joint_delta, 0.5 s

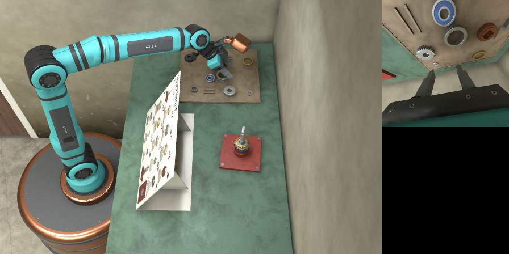R joints -27 0 105 -23 45 39, 716 259 97, 59 -1 -81, 1 100 -1, 52. Base. Camera 653 -892 1399, -5 55 -83, 100 4 -4

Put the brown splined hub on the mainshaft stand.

R464510510631434275500 B500500500
